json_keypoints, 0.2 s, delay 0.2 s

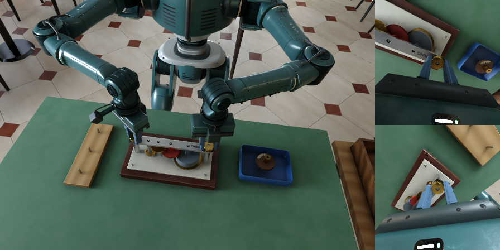R 494 -112 968, 0 0 -100, -63 -78 0, 29. L 495 113 969, -1 0 -100, -19 98 0, 28. Base. Camera 924 87 1586, -62 -6 -78, -13 99 3
{"right": {"points": [494.5, -111.5, 1088.3, 510.0, -92.7, 968.2, 478.8, -131.1, 968.3]}, "left": {"points": [496.1, 112.7, 1088.6, 490.9, 136.0, 968.6, 500.0, 89.1, 968.6]}, "base": [0.0, 0.0, 0.000]}

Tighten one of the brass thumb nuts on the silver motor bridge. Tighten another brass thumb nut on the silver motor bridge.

{"right": {"points": [494.8, -110.9, 1088.3, 504.0, -108.1, 968.3, 485.0, -114.3, 968.3]}, "left": {"points": [496.9, 111.4, 1088.6, 501.2, 120.0, 968.6, 491.1, 102.7, 968.6]}, "base": [-0.1, 0.1, 0.000]}
